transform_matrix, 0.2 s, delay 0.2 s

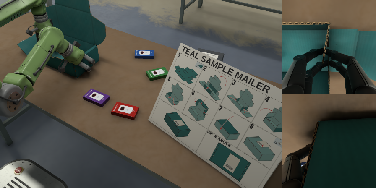R 533 -111 801, 57 -3 -82, 3 100 -1, 12, tips 19 -20 131, 18 9 124, -18 7 128, -18 -19 130. L 525 110 818, 0 -1 -100, 3 100 -1, 0, tips 18 -4 139, 18 -18 143, -18 -7 143, -18 7 142. Base. Camera -156 -833 1494, 63 39 -67, 53 -85 0
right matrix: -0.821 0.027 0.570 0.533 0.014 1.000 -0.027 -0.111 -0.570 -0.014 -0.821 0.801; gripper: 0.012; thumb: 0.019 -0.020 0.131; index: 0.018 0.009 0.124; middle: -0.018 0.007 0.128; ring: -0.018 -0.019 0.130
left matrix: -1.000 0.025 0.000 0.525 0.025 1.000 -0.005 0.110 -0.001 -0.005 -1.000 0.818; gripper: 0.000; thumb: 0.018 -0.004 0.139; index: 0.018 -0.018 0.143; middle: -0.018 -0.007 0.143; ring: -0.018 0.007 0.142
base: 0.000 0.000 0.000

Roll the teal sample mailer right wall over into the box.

right matrix: -0.820 -0.043 0.571 0.531 0.009 0.996 0.089 -0.108 -0.572 0.078 -0.816 0.805; gripper: 0.000; thumb: 0.018 -0.005 0.121; index: 0.018 0.006 0.123; middle: -0.018 -0.006 0.118; ring: -0.018 0.002 0.117
left matrix: -1.000 0.025 -0.003 0.525 0.025 1.000 -0.002 0.110 0.003 -0.002 -1.000 0.815; thumb: 0.019 -0.016 0.130; index: 0.018 -0.005 0.139; middle: -0.018 0.005 0.137; ring: -0.018 -0.004 0.137
